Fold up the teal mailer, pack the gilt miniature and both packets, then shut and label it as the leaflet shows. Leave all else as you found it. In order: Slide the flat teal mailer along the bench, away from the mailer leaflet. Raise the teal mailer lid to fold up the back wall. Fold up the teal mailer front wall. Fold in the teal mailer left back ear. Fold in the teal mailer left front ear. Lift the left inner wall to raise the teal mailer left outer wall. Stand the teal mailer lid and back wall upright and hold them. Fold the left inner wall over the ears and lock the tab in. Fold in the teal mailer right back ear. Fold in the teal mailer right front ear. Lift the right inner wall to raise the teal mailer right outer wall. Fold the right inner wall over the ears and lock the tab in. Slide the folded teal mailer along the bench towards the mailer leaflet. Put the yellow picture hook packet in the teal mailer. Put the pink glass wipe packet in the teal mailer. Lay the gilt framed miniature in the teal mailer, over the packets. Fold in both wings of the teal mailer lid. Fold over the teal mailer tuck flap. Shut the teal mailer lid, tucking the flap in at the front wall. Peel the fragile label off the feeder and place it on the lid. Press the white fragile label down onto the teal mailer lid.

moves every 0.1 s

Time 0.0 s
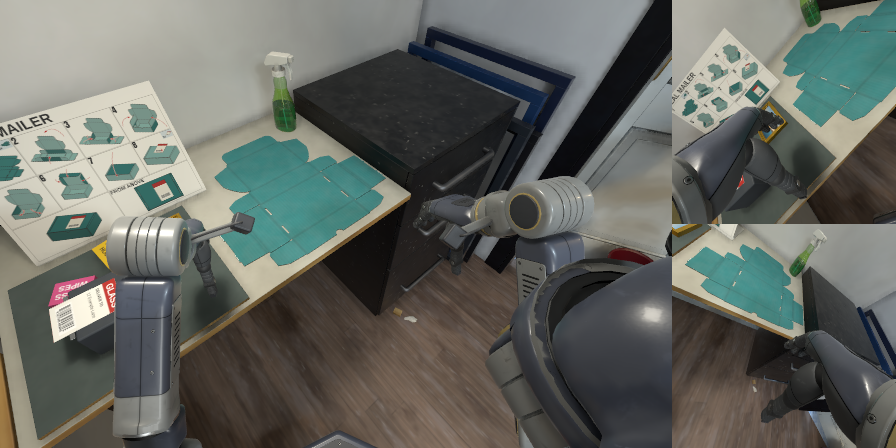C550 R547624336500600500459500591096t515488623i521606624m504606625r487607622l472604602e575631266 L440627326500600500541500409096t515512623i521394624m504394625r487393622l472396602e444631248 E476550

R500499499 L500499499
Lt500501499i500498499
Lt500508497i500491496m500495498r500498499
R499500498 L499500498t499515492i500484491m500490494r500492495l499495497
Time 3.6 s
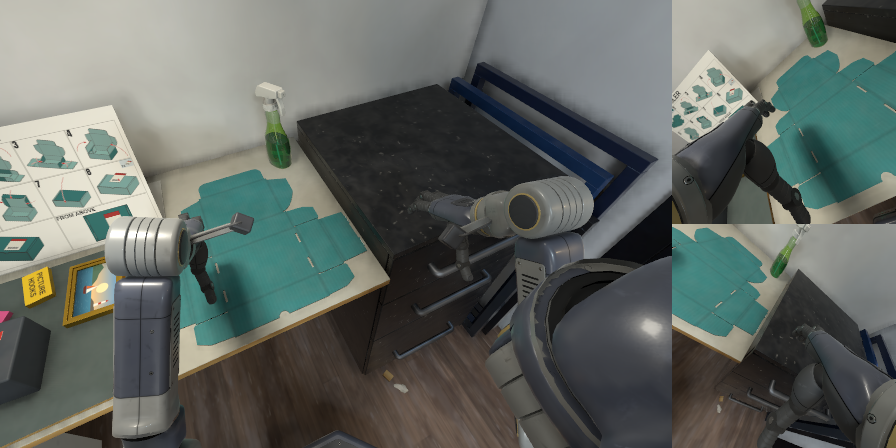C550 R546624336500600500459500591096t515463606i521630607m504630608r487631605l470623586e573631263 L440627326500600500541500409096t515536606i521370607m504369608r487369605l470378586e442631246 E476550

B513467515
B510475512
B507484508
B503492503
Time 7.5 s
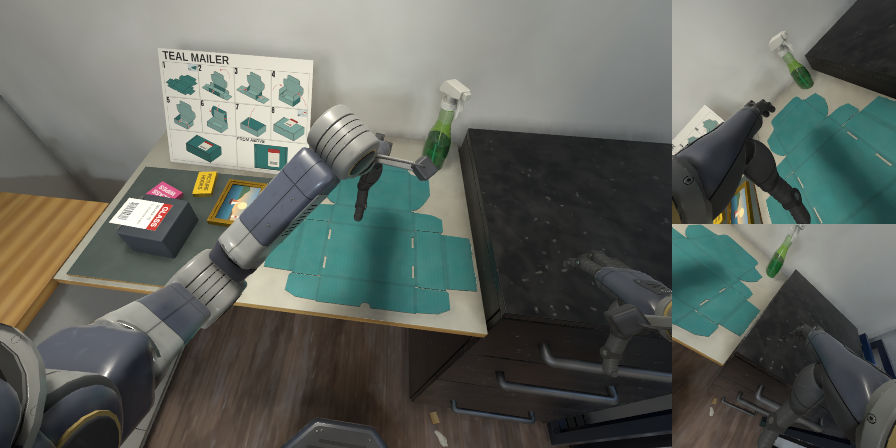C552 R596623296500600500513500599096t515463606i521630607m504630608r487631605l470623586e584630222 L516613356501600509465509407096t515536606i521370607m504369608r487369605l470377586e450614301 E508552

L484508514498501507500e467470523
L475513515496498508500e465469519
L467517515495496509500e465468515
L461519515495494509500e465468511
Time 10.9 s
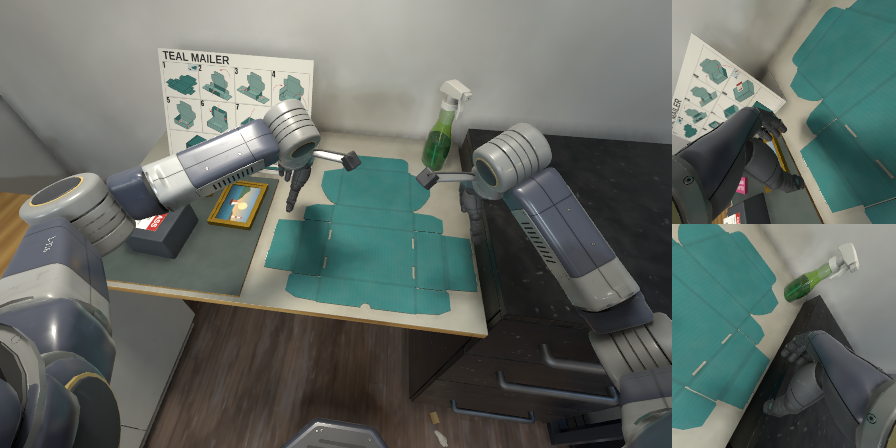C552 R565626348522596482512516598072t515499624i521586625m504586625r487586622l472586609e596606277 L477630368474596488488484402072t515500624i521413625m504414625r488414621l473417611e417583311 E508552

R499514532t500508501i500494500m500497500 Lt500492501i500506500m500503500
R502509518t500503500i500499500m500499500 Lt500497500i500501500m500501500
R502503505t500506500i500497500m500498500 Lt500494500i500503500m500502500
R501500499t500514499i500495500m500497500 Lt501485499i500506500m500503500
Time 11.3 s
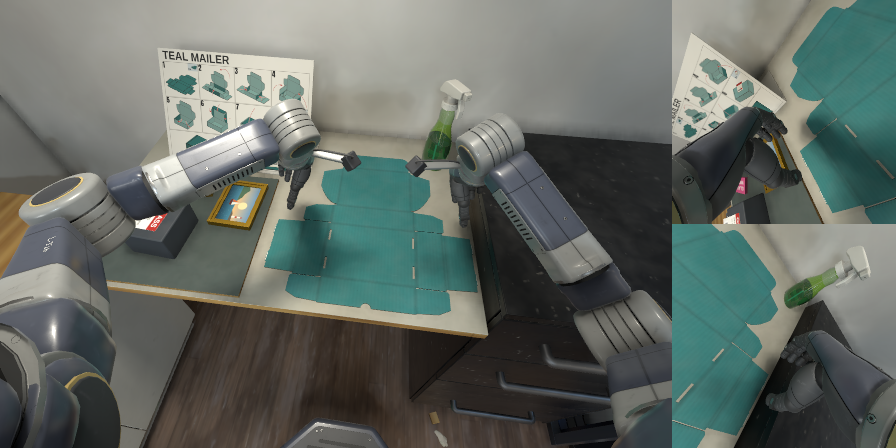C552 R565630357522596482512516598061t515508624i521583625m504584625r488585622l472586609e593604281 L477630368474596488488484402061t515492625i521417625m504416625r488415621l473416611e417583310 E508552

Rt500501500i500501500m500500501 Lt500499500i500499500m499500500
Rt500498500i500503500m500502500 Lm500499500
Lm500498500
R500500498 Li500498500
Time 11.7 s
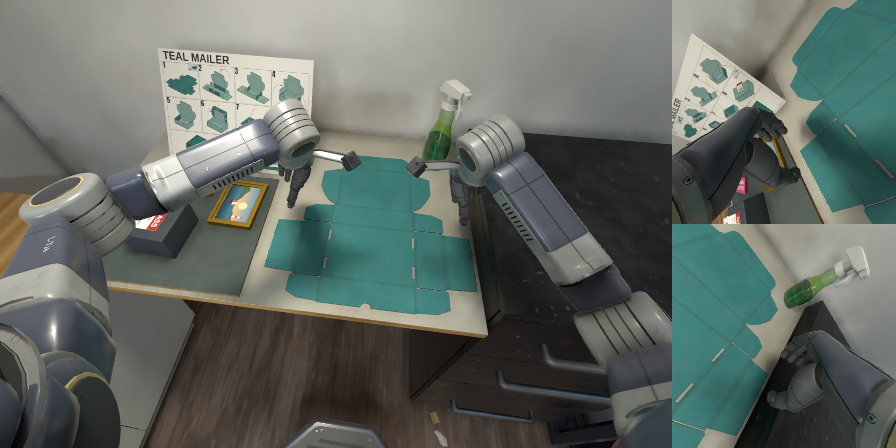C552 R565630357522596482512516598059t515510624i521583625m504584625r488585622l472586609e593605281 L477630368474596488488484402059t515490625i521417625m504416625r488415621l473416611e417583310 E508552

hold
R500499498t500499500
hold
hold
hold
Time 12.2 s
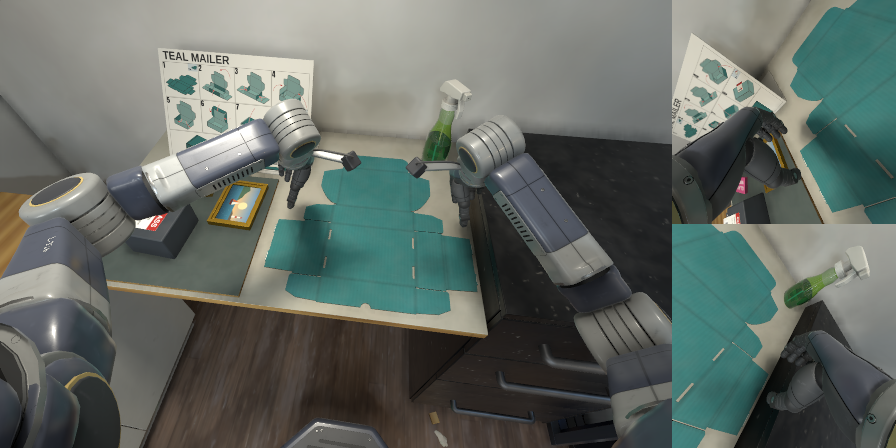C552 R565630357522596482512516598060t515509624i521584625m504585625r488585622l472586609e593605281 L477630368474596488488484402060t515491625i521416625m504416625r488415621l473416611e417583311 E508552

R500504499e502502502 L500504499e502504502
R500512499e502510502 L500512499e502512502
R500520499e500519501 L500520499e502520501
R500524499e499523500 L500524499e502523500
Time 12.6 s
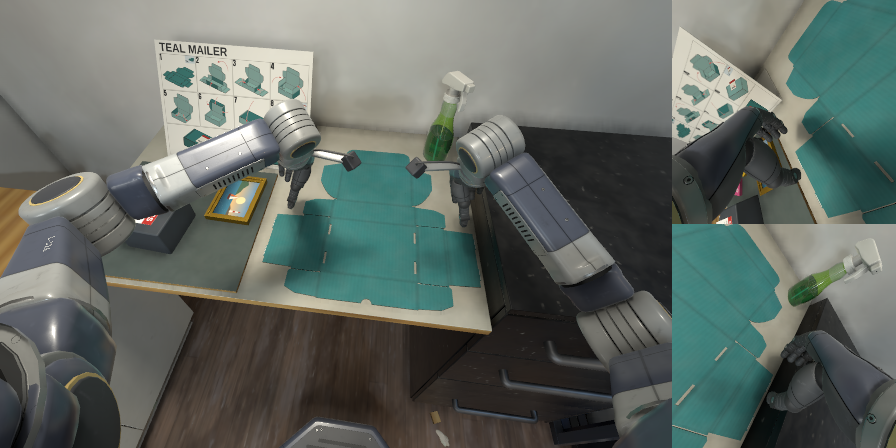C552 R565630357522596482512516598060t515509624i521584625m504585625r488585622l472586609e594603281 L477630368474596488488484402060t515491625i521416625m504416625r488415621l473416611e417582311 E508552

R500525499e499523499 L499525499e502524500
R500522498e499521500 L499522499e502522500
R500516498e500518502 L500516499e502519501
R500508499e500512503 L500508498e502512502
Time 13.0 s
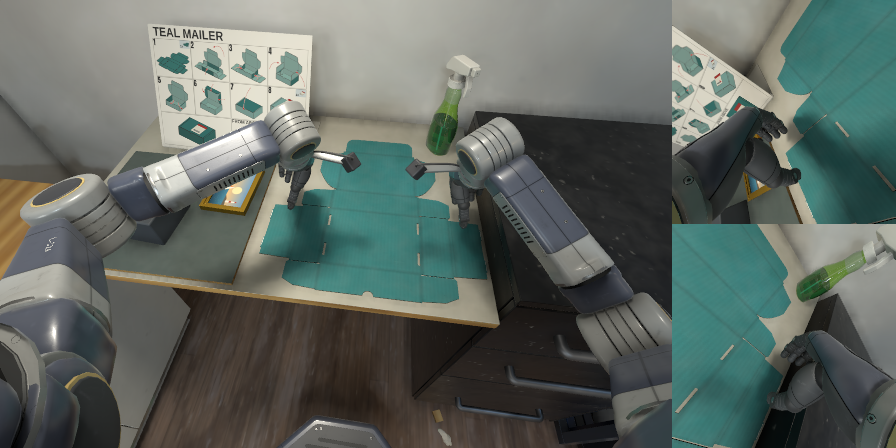C552 R565630356522596482512516598060t515509624i521584625m504585625r488585622l472586609e594604280 L477630368474596488488484402060t515491625i521416625m504416625r488415621l473416611e417583310 E508552

hold
hold
hold
hold
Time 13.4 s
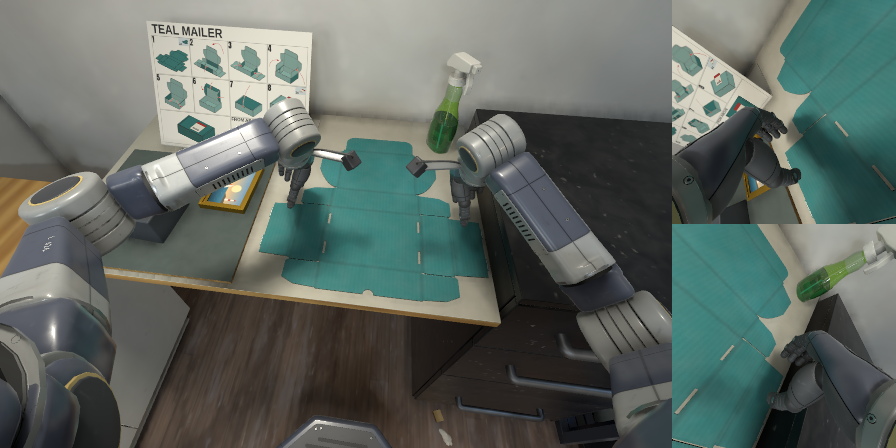C552 R565629357522596482512515598060t515509624i521584625m504585625r488585622l472586609e594604281 L477629368474596488488484402060t515491625i521416625m504416625r488415621l473416611e417583311 E508552

R505510498 L495510499500499500500
R509519497 L490519499
R509523497 L490523499
R505522497 L494521499
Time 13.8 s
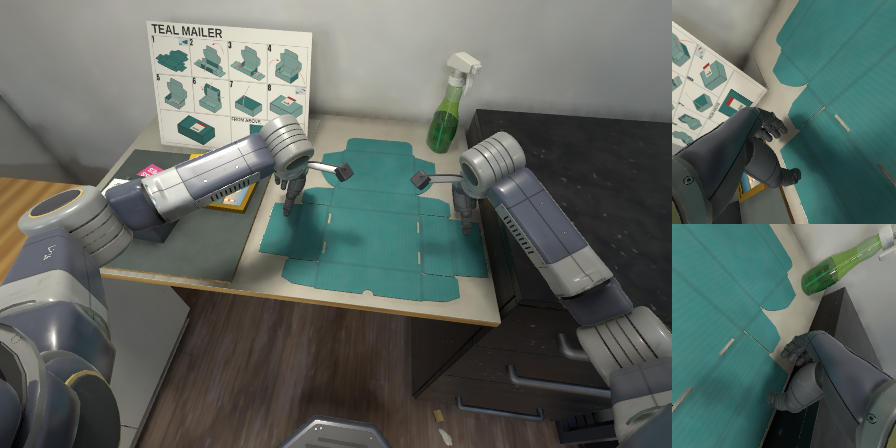C552 R568637356522596482512516598060t515509624i521584625m504585625r488585622l472586609e594607277 L474637368474596487489484402060t515491625i521416625m504416625r488415621l473416611e415587308 E508552

R502516498 L497516499
R501510499 L499510499
R500507499 L500507499
R500506499 L500506499
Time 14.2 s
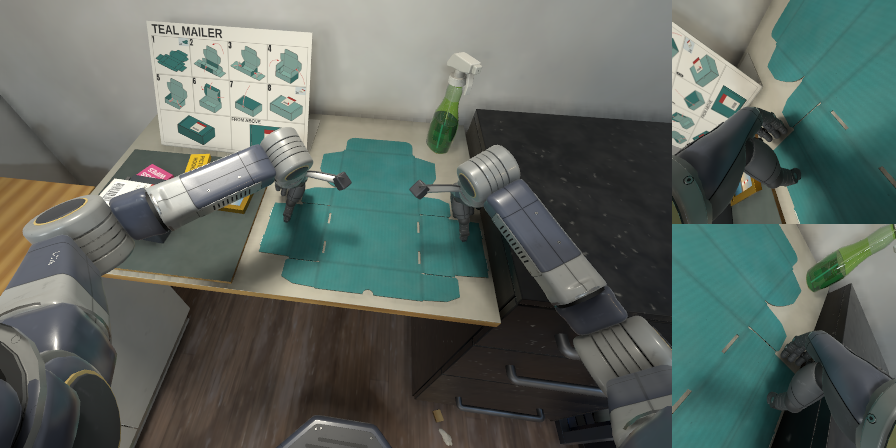C552 R568642356522596482512515598060t515509624i520583625m504585625r488585622l472586609e594610275 L473642368474596488489485402060t515491625i521417625m504416625r488415621l473416611e415590307 E508552

R500504499
R500504498499500500500i501501501
Ri501501501 L500504499i501499500
Ri501502501
hold
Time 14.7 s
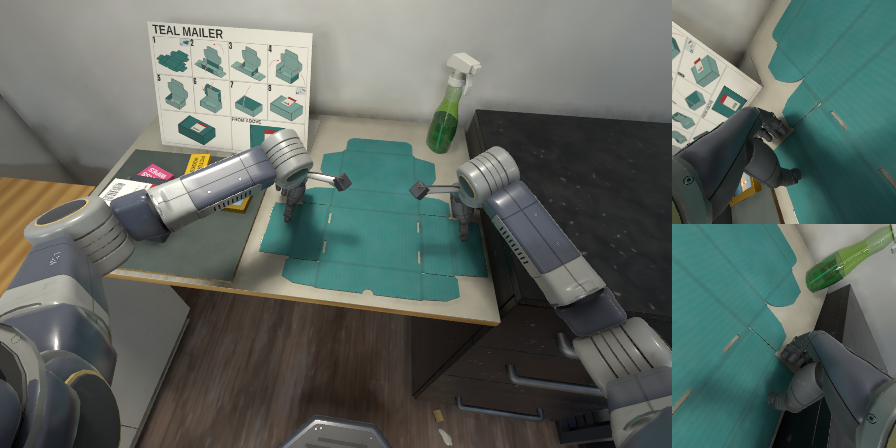C552 R568642357522596483512514598060t515509624i520583626m504585625r488585622l472586609e594610275 L473642369475596489488486402059t515491625i520417625m504416625r488415621l473416611e416590308 E508552

R498505497 L501504496
R496505495 L503504494i501497501e501498502
R495505493i502502500 L502504492i502498501
R495505490i503501500 L500505489
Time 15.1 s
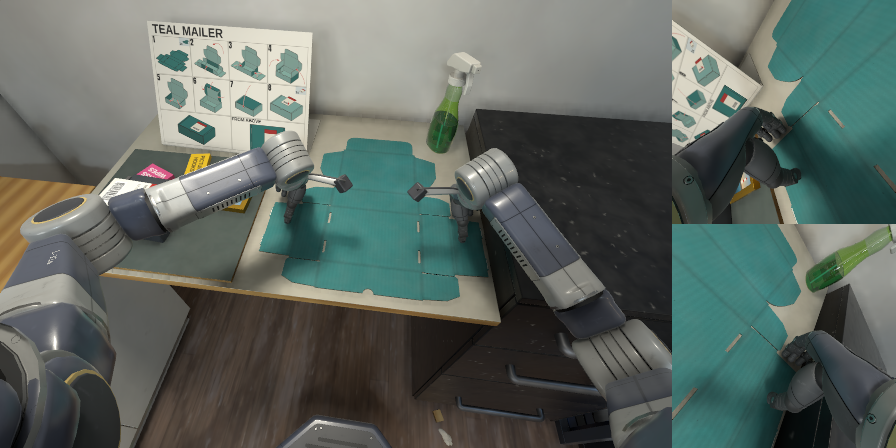C552 R567642355523596484513514598062t515509624i519587625m504585625r488585622l472586609e594611275 L474642367474596490489486402062t515491625i519412625m504416625r488415621l473416611e415589308 E508552

R494505485e502503494 L497505484
R492505479 L495505478i503504500
R490505473i503494501 L492505473i503508501
R490505470i503491501 L490505469i502510501
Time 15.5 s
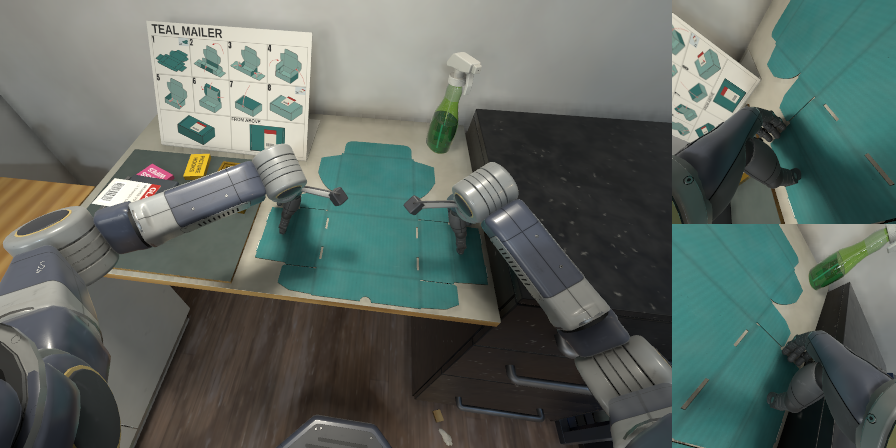C552 R564642347522596485512513598063t515509624i521590625m504585625r488585622l472586609e594614270 L471642359475596491489487401064t515491625i522408625m504416625r488415621l473416611e411591304 E508552

R489505468i503490501 L490505467i501512501
R489505468i502490500 L490505467i501512500e487503488
R489505468 L490505468i501512500
R490505470i501493500e498508486 L490505470
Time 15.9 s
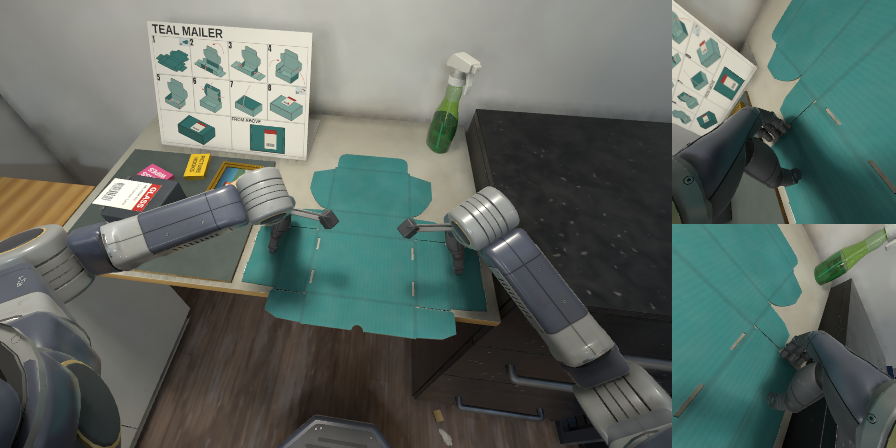C552 R560642334522596484512513598060t515509624i522583625m504585625r487585622l472586609e593619263 L468642346475596490488487402060t515491625i522416625m504416625r488415621l473416611e404593298 E508552

R491505473e499506488 L491505473i500508500
R492505476 L492505476
R494505481i501497501 L494504481i500505500
R496505487 L496504487i500504500
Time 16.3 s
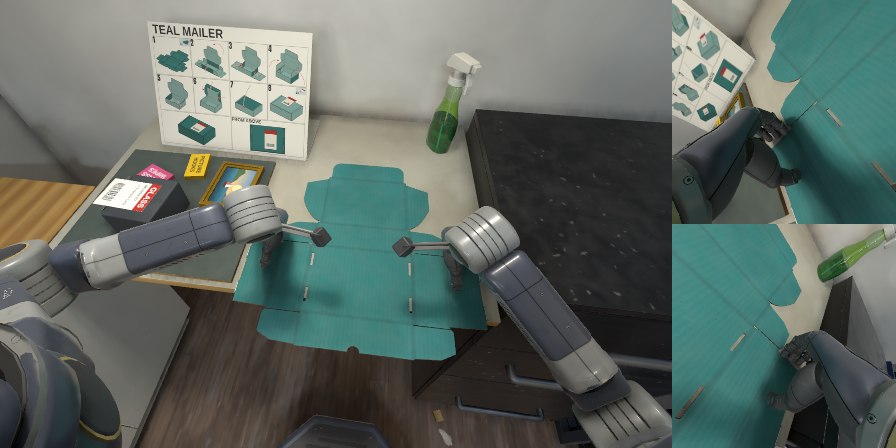C552 R558642327522596485513513598060t515509624i522583625m504585625r487585622l472586609e593622258 L465642339475596490488487402059t515491625i522419625m504416625r488415621l473416611e400595293 E508552

L498504492i500503500
Li500502500
Li500502500
Li500501500
R498503497i501494500 L499502496t500496500i500506500m500504500r500504500l499498499
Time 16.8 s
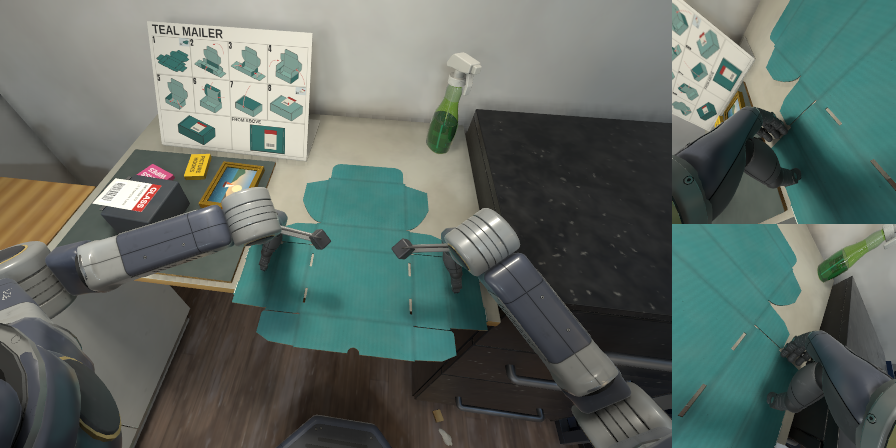C552 R558642326522596484513513598061t515509624i521585626m504585625r487585622l472586609e592622258 L465642337475596489488486402059t515491625i521418625m504416625r488415621l473416611e400595292 E508552

R495490506496501501500 L500491493499501500500i500506500m500505500r500505500l499498499
R492475518497502503500 L504479490501501498500t500496500i500505500m500505500r500505500l499498499
R491473531499506506500i499501500 L513480484505502496500t500496500i500505500m500505500r500505500l500497498e500497502
R491483539499510509500i499504500 L523490477507504494500t500496500m500505500r500505500
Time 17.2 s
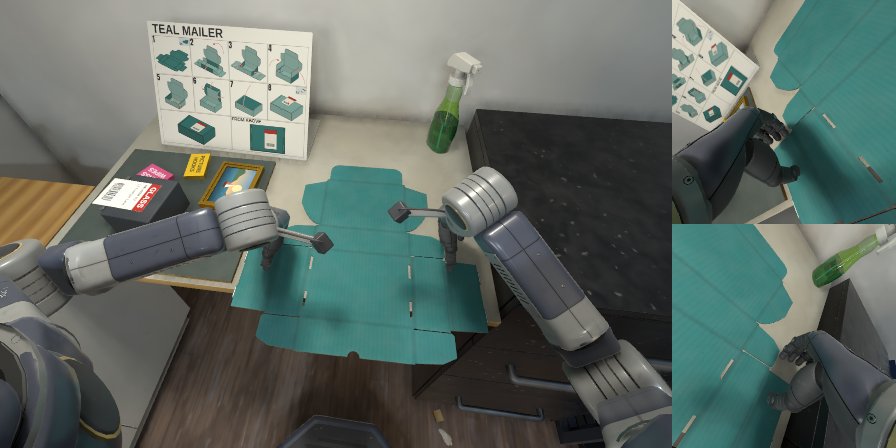C552 R554633336515597480518517597059t515509624i522581626m504585625r487585622l472586609e591616269 L469635332479598495485492401047t515486625i521425625m504423625r488422621l473417611e400594292 E508552

R493490544499513511500 L528497473508504493500t500496500i500504500m500505500r500505500l499497498
R494494545499513511500e489481531 L529499473509504493500t500496500i500504500m500505500r500505500l499492498
R493496545499513511500i500501500e488481528 L529500473509504492500t500495500i500504500m500505500r500505500
R493496545500514512500e485481526 L529501473508504492500t500495500i500504500m500505500r500505500
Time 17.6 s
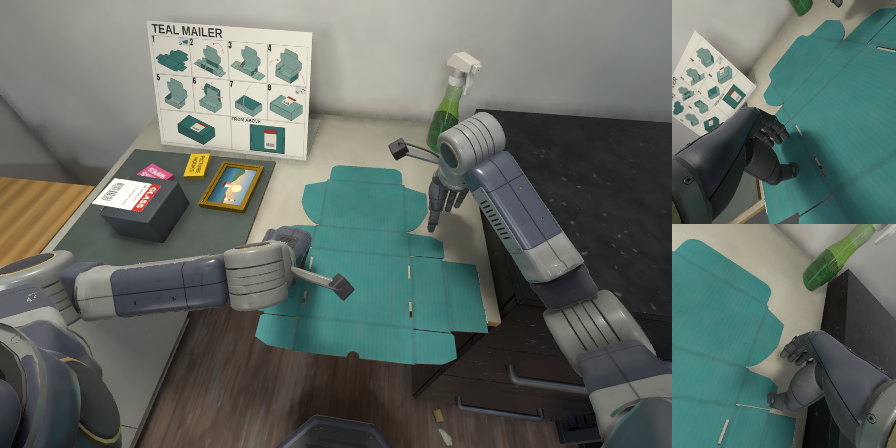C552 R550631356494597476533525591060t515509624i521584626m504585625r487585622l472586609e585608283 L482635321490599509479507402036t515481625i521430625m504429625r488428621l473411609e403600292 E508552

R493496545500514512500e484481525 L529501473508504493500t500495500i500504500m500505500r500505500
R494497545500514511500e482479525 L528501474509503493500t500495500i500504500m500505500r500505500
R494498545500514511500e480477524 L528502474509503492500t500495500i500504500m500505500r500505500
R495500544500514511500 L527504475508504493500t500495500i500504500m500505500r500505500
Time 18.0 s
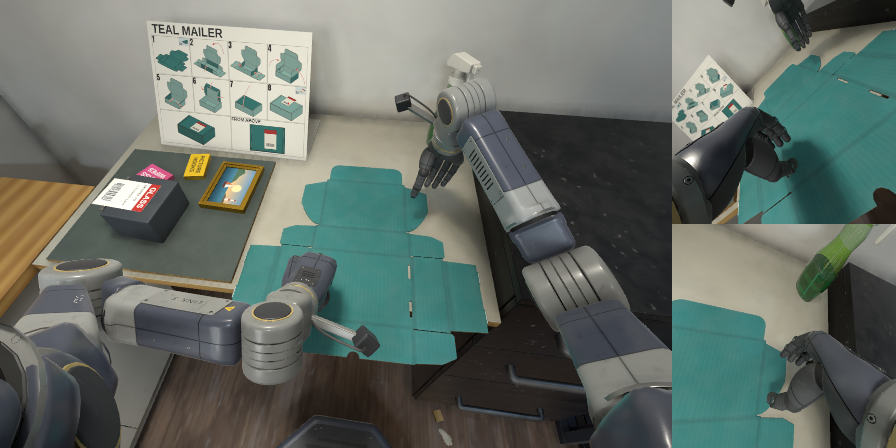C552 R545630376472593477546534582060t515509624i521584626m504585625r487585622l472586609e577599294 L495636311502597522476522406025t515475625i521435625m504435625r488434621l472409609e412606294 E508552

R496511538498512511500 L522513479507504494500t500495500i500504500m500505500r500505500
R498522528496509509500 L516521484505502496500t500495500i500504500m500505500r500505500e511507502
R500520514498505505500 L509517491502501498500t500495500i500504500m500505500r500505500
R501511503 L503509497t500496500i500504500m500505500r500505500
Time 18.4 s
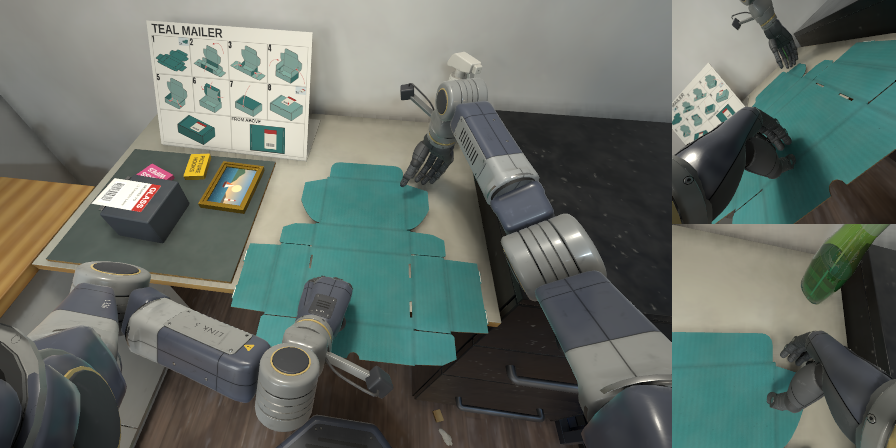C552 R543636386459588476550543575060t515509624i521584626m504585625r487585622l472586609e569590301 L501642306508596528474529408014t515469625i521440625m504441625r488440622l472410609e418610295 E508552

R502507498 L500507499t500496500i500504500m500505500r500505500
R502506497 L500506499t501495500i500504500m500505500r500505500
R502505498 L500504500t501495500i500504500m500505500r500505500
R501502498 Lt501495500i500505500m500505500r500505500
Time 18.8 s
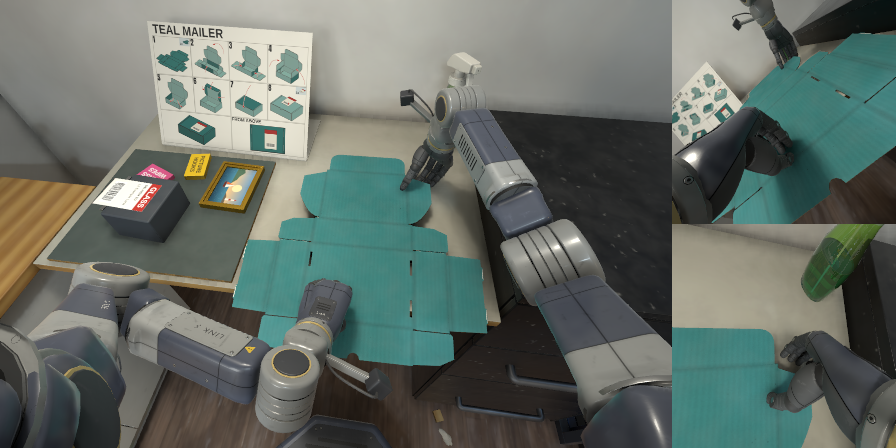C552 R544639386459589477551542575060t516509624i521584626m504585625r487585622l472586609e569592301 L502644306508596528474529408004t514465625i521445625m504447626r488446622l472410609e418610295 E508552

R500500493 Lt501495500i500505500
R499500486t499500500 Lt501494500i500504500
R499501483 Lt501492499i500503500
R499500484 Lt502492498i500503499m500501499
